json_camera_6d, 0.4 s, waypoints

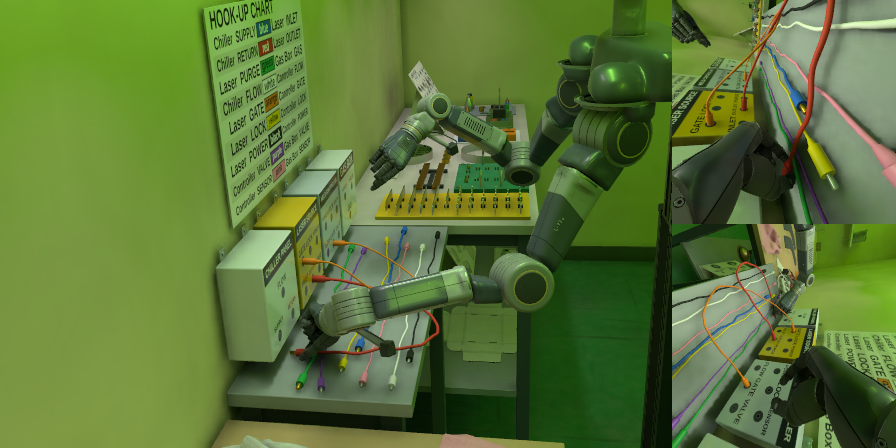R 98 -98 1745, -63 67 40, -21 35 -91, 10, tips 15 29 124, 15 65 125, 7 43 74, -10 40 66, -22 39 60. L -55 251 1424, -58 68 44, -20 40 -89, 6, tips 13 -31 125, 16 -60 126, 6 -43 75, -10 -40 66, -21 -39 60. Base. Camera 730, -8 -94 -34
{"right": {"position": [0.098, -0.098, 1.745], "rotation": [0.751, 0.656, 0.081, -0.208, 0.351, -0.913], "gripper": 0.010, "thumb": [0.015, 0.029, 0.124], "index": [0.015, 0.065, 0.125], "middle": [0.007, 0.043, 0.074], "ring": [-0.010, 0.040, 0.066], "little": [-0.022, 0.039, 0.060]}, "left": {"position": [-0.055, 0.251, 1.424], "rotation": [0.786, 0.610, 0.095, -0.205, 0.403, -0.892], "gripper": 0.006, "thumb": [0.013, -0.031, 0.125], "index": [0.016, -0.060, 0.126], "middle": [0.006, -0.043, 0.075], "ring": [-0.010, -0.040, 0.066], "little": [-0.021, -0.039, 0.060]}, "base": [0.000, 0.000, 0.000]}

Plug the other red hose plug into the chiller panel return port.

{"right": {"position": [0.097, -0.098, 1.745], "rotation": [0.751, 0.655, 0.081, -0.208, 0.351, -0.913], "gripper": 0.010, "thumb": [0.015, 0.029, 0.125], "index": [0.016, 0.064, 0.126], "middle": [0.006, 0.043, 0.075], "ring": [-0.010, 0.039, 0.066], "little": [-0.021, 0.039, 0.059]}, "left": {"position": [-0.055, 0.253, 1.425], "rotation": [0.789, 0.608, 0.094, -0.205, 0.404, -0.891], "gripper": 0.000, "thumb": [0.017, -0.052, 0.118], "index": [0.019, -0.040, 0.119], "middle": [0.006, -0.043, 0.072], "ring": [-0.010, -0.040, 0.063], "little": [-0.021, -0.039, 0.058]}, "base": [0.001, 0.000, 0.000]}
